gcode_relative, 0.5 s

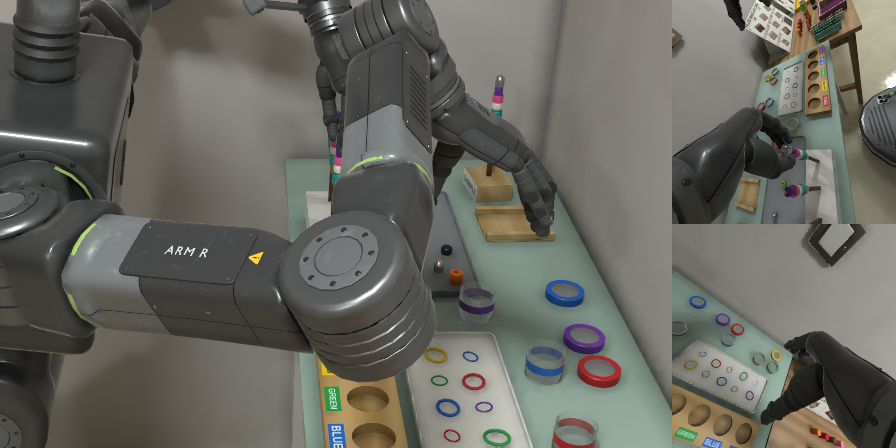R 471 -98 1055, 0 0 -100, 100 0 0, 96, tips 15 -12 123, 21 106 124, 4 106 125, -13 107 122, -28 104 102. L 366 291 963, -1 0 -100, -46 89 1, 17, tips 15 -32 125, 24 -64 126, 6 -63 126, -10 -42 57, -22 -41 52. Base. Camera 235 -1071 1584, 8 87 -48, 100 -7 4

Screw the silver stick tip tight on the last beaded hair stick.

T1 G91 G1 X-0.4 Y0.2 Z0.2
T2 G91 G1 X-0.9 Y-0.2 Z0.2 A0.3 B0.2 C51.3 S20.0
T2 M100 (ring) 0.1 1.4 6.0
T2 M100 (little) 0.8 2.5 3.8
